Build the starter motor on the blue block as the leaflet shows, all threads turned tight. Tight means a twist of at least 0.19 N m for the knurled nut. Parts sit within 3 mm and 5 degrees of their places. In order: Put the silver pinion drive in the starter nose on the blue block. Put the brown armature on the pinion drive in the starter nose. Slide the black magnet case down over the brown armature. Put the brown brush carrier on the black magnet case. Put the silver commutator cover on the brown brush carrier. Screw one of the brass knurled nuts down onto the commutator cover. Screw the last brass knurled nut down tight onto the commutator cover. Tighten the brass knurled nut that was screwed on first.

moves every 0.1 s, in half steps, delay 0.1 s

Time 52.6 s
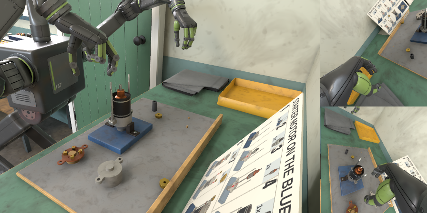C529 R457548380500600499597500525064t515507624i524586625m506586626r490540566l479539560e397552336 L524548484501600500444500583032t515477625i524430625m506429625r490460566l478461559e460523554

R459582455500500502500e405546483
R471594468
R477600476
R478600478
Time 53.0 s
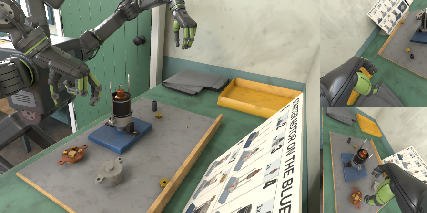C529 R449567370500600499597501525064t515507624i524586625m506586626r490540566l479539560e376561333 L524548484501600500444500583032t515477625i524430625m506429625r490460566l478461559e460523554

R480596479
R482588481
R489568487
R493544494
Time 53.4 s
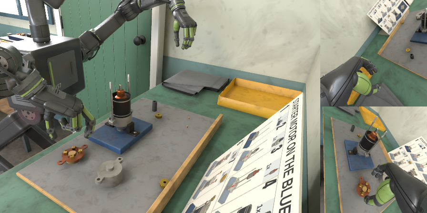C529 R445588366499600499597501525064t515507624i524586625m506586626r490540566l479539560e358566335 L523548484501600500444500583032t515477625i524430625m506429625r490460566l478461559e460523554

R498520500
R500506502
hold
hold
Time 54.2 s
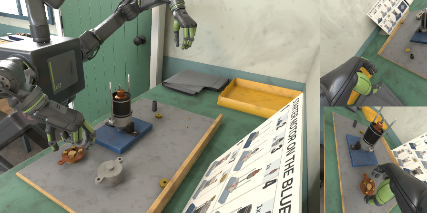C529 R445596365499600500597501526060t515510624i524585625m506585625r490540566l479539559e353567336 L523548484501600500444500583032t515477625i524430625m506429625r490460566l478461559e460523554

R500514502t499500500i500499500m501500500l500500501
R500504502t500499500
hold
hold
Rt500506500i500494500m499494500
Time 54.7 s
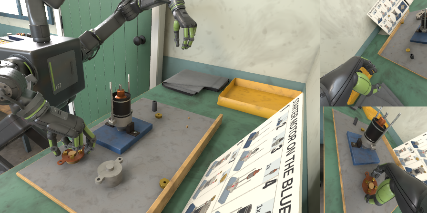C529 R445599365499600500597501526058t515510624i524584625m507584625r490540566l478539560e352567337 L523548484501600500444500583032t515477625i524430625m506429625r490460566l478461559e460523554

R500498502t500512500i500488500m499488500
Ri500488500m500488500
Rt500511500i500489500m500489500
Rt500502499i500500499m500499499l500500499
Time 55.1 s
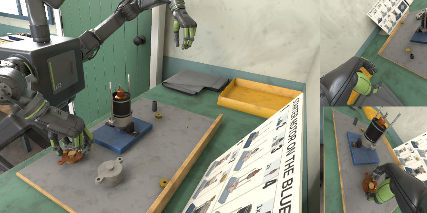C529 R445599365499600500597500526043t515517625i524574626m506575626r490540566l478539560e352567337 L523548484501600500444500583032t515477625i524430625m506429625r490460566l478461559e460523554

Rt501509498i499500499m500497498r500500498l501500498
Rt501515497i499497499m500495498r500500497l501500497
Rm500493498r500500497
Rt501514498i499493499m500490498r500500497l501500497
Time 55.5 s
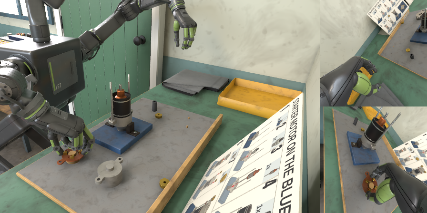C529 R445599365499600500597501526041t515519624i524574625m506577625r490540563l479539558e352567337 L523548484501600500444500583032t515477625i524430625m506429625r490460566l478461559e460523554

Ri499492499r500500497
Rl501500498
Ri499493499r500501497l500500498
hold
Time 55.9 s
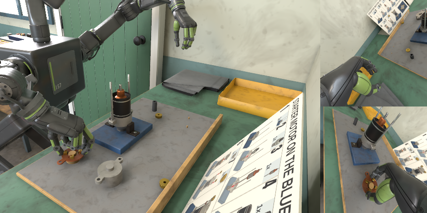C529 R445599365499600500597501526041t515519624i524573626m506576626r490540560l479539555e352567337 L523548484501600500444500583032t515477625i524430625m506429625r490460566l478461559e460523554

Rr500501497l500500498
hold
hold
R500500500r500501499l500501499
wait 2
R500486502r499501499l500501499
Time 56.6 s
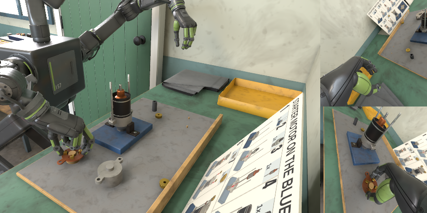C529 R445599365499600500597500526041t515518624i524573626m506576626r490542557l478540552e352567337 L523548484501600500444500583032t515477625i524430625m506429625r490460566l478461559e460523554

R501468502
R506444508
R511424513
R514412520
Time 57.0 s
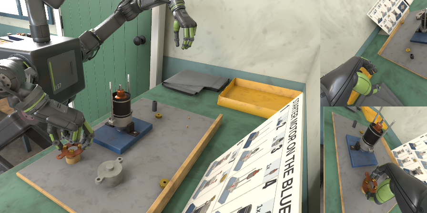C529 R446592366499600500597501526041t515518624i524573626m506576626r490542556l478541551e355567336 L523548484501600500444500583032t515477625i524430625m506429625r490460566l478461559e460523554

R515406522
R517404523
R519404523e583472495
R521406526
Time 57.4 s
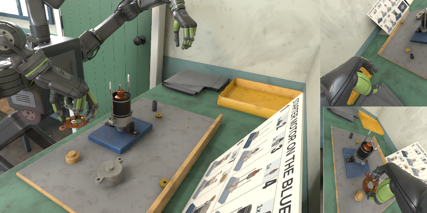C529 R449573370499600500597500526041t515518624i524573626m506576626r490542556l478541551e370565333 L523548484501600500444500583032t515477625i524430625m506429625r490460566l478461559e460523554

R524410530
R533426543
R544442556
R554466566
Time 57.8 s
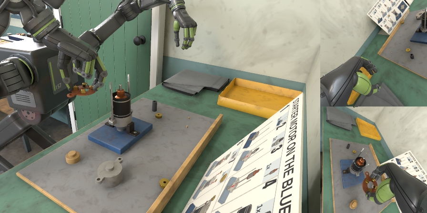C529 R455554377499600500597501526041t515518624i524573626m506576626r490542556l478541551e389556334 L524548484501600501444500583032t515477625i524430625m506429625r490460566l478461559e460523554

R558488574
R555498571
R551498564500500500500e557474530
R533506543e535486519
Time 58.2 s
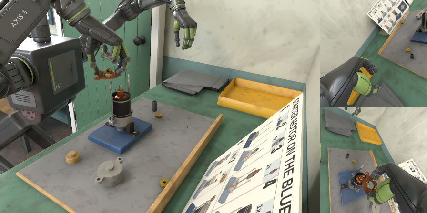C529 R468550391499600500597501526041t515518624i524573626m506576626r490542556l478541551e407549340 L524548484501600500444500583032t515477625i524430625m506429625r490460566l478461559e460523554

R515512522
R504508507
hold
hold
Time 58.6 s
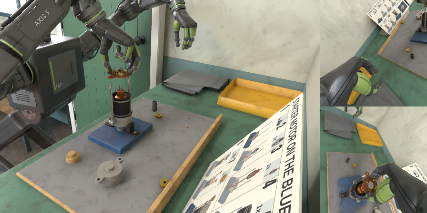C529 R473552398498600500597502526041t515518624i524573626m506576626r490542556l478541551e412548343 L524548484501600500444500583032t515477625i524430625m506429625r490460566l478461559e460523554

hold
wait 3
R496498499
hold
hold
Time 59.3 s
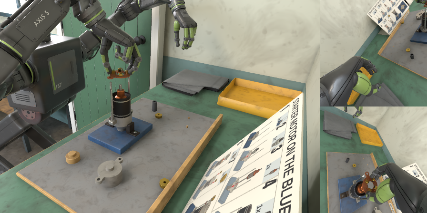C529 R473552397499600500597501526041t515518624i524573626m506576626r490542556l478541551e412548343 L524548484501600500444500583032t515477625i524430625m506429625r490460566l478461559e460523554

hold
R498500501499500496500
R495502503499500494500
R495510503
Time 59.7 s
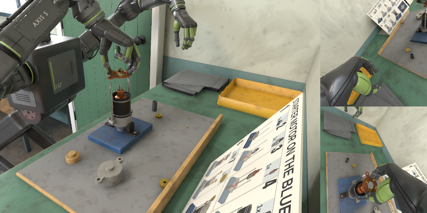C529 R473552398500600499597500526041t515518624i524573626m506576626r490542556l478541551e412548343 L524548484501600500444500583032t515477625i524430625m506429625r490460566l478461559e460523554

R498520501
R498526500
R498528500
R498528501i499497499m500489496r500501500l500501500
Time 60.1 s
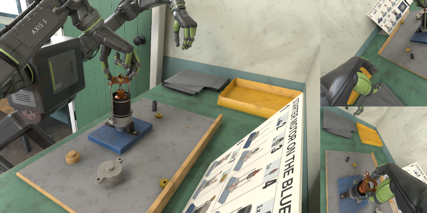C529 R473557398501600500597499526039t515519624i524570625m506577626r490542556l478541551e410551341 L524548484501600500444500583032t515477625i524430625m506429625r490460566l478461559e460523554

R498528501
R498528501
R498528501i499500500m501488496
R498526501
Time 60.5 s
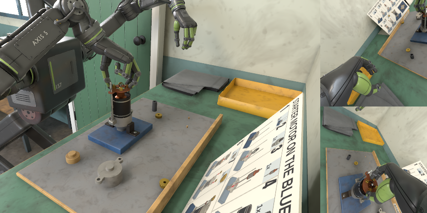C529 R473564398501600500597499526039t515520624i523570625m506577626r490543556l478542551e409554340 L524548484501600500444500583032t515477625i524430625m506429625r490460566l478461559e460523554

R498524500
R498514500
hold
hold
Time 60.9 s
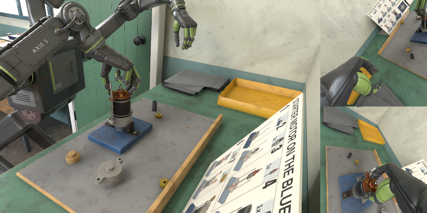C529 R473568398502600500597498526039t515519624i523570625m506577625r490543556l478542551e407557339 L524548484501600500444500583032t515477625i524430625m506429625r490460566l478461559e460523554

hold
Rt500507499m500494498
Rt500501500m500500501
Rt500498500i500502500m500502500
Rt500496500i500505500m500505500
Rt500489500i500514501m500510500r500499502l500499501
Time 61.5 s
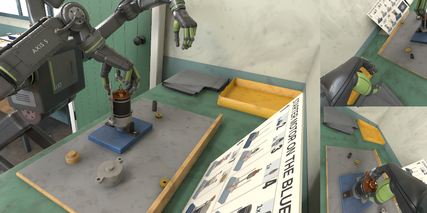C529 R473568398502600500597499526042t515518625i523570625m506579626r490543556l478542551e407557339 L524548484501600500444500583032t515477625i524430625m506429625r490460566l478461559e460523554

Rt500486500i500522500m500515499r500498505l501498505
Rt500490500i500524500m500508500r500499504l501499503
Ri500510500m500502500r500497504l501499505
R498496501i500499500m500498500r500498504l501499504
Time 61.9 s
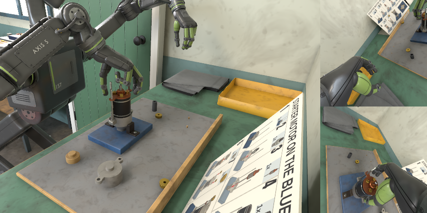C529 R473568398501600500597499526073t515505625i523594625m506592625r490542560l478540555e407557339 L524548484500600500444500583032t515477625i524430625m506429625r490460566l478461559e460523554

Ri500495501
R498488501r500500502l500500502
R498474501r500500502l500500501
R498474483500502500500
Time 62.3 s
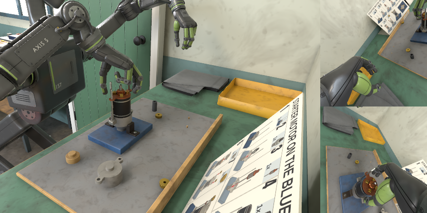C529 R473566398501600500597499526071t515504625i523590626m506590625r490540564l478539559e408556339 L524548484501600500444500583032t515477625i524430625m506429625r490460566l478461559e460523554

R499488454500508500500r500501501
R498510430500512500500r500501501
R500532414500514500500
R500546407500514500500e435528478
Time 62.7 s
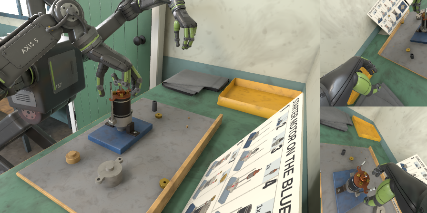C529 R473566387501600500598499520071t515504625i523590626m506590625r490540566l478539559e403557337 L524548484501600500444500583032t515477625i524430625m506429625r490460566l478461559e460523554

R500548405498514501500e438522483
R500546407498514501500
R499546409500514502500
R499546411500514500500
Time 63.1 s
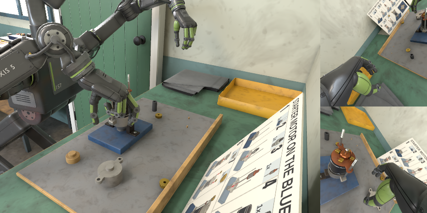C529 R473577366500600499600500509071t515504625i523590626m506590625r490540566l478539559e390563333 L524548484501600500444500583032t515477625i524430625m506429625r490460566l478461559e460523554

R500544416498514500500
R499540434498512500500
R498534465500506500500
R499524487500502500500
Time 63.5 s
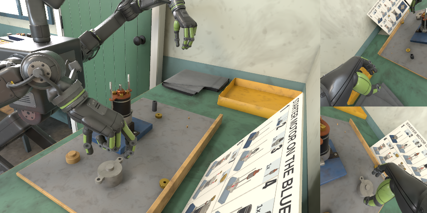C529 R473587350499600499600501500071t515504625i523590626m506590625r490540566l478539559e381567332 L524548484501600500444500583032t515477625i524430625m506429625r490460566l478461559e460523554

hold
hold
hold
hold
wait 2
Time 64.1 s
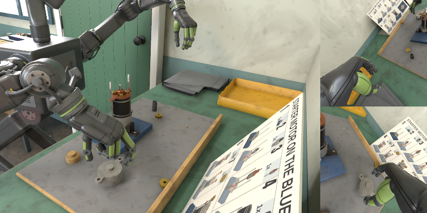C529 R473589349499600499600501500071t515504625i523590626m506590625r490540566l478539559e380567332 L524548484501600500444500583032t515477625i524430625m506429625r490460566l478461559e460523554

R499496504
hold
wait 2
R498508501
R498520501
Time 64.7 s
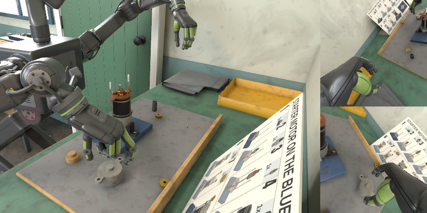C529 R473589349499600499600501500071t515504625i523590626m506590625r490540566l478539559e380567332 L524548484501600500444500583032t515477625i524430625m506429625r490460566l478461559e460523554

R498530501
R500534502
R500532502
R498524501
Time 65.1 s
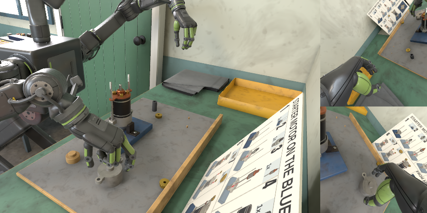C529 R473595349499600499600501500071t515504625i523590626m506590625r490540566l478539559e378569332 L524548484501600500444500583032t515477625i524430625m506429625r490460566l478461559e460523554

R498512501
hold
hold
hold
Rt500511500i500491500m500488500
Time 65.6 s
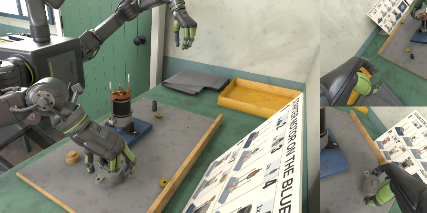C529 R473599349499600499600501500071t515504625i523590626m506590625r490540566l478539559e377569332 L524548484501600500444500583032t515477625i524430625m506429625r490460566l478461559e460523554

hold
Rt500510500i500491500m500489500
Rt500499500i500502500m500500499
Rt501510499i500499499m500496498r500500498l501500499
Rt501522496i500493499m500491497r500500497l501500497
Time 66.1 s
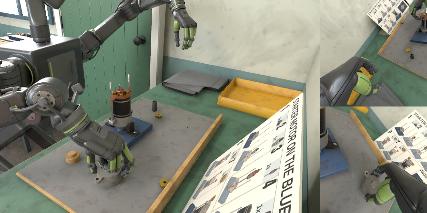C529 R473599349499600499600501500054t515512625i523581626m506580626r490540566l478539559e377569332 L524548484501600500444500583032t515477625i524430625m506429625r490460566l478461559e460523554

Rt501527495i499489499m500487497
Rt501524495m500486497r500500497l501500497
Rt501528494i499485498m500481496r500500497
Rl500500498
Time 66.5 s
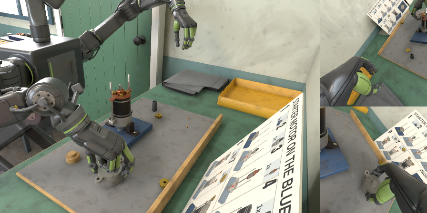C529 R473599349499600499600501500051t516515624i523581626m506581625r490540563l479539556e377569332 L524548484501600500444500583032t515477625i524430625m506429625r490460566l478461559e460523554

Rr500500497l500500498
hold
Rt501527494i499488498m500484496r500501497l500501498
R498488501t501525495i499490499m500485497l500501498
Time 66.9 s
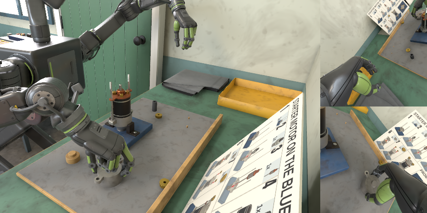C529 R473599349499600499600501500050t516514625i524579625m506580625r490540559l479539554e377569332 L524548484501600500444500583032t515477625i524430625m506429625r490460566l478461559e460523554

R500472502t501524495r500501498
R499450512502502500500t500523496i499491499m499486497r500501498l500501499
R497428528t500522496
R498412541r499501499l500501499e536478503
